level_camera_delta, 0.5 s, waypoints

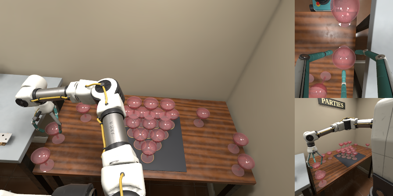R -436 860 613, 0 100 0, -86 0 52, 88, tips 0 -50 199, 44 25 200, -44 25 200. Base. Camera 1733, 5 70 71, 100 -7 0

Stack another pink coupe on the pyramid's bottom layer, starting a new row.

R500515499500500500501t500500500i501500500m500500500 B500500500
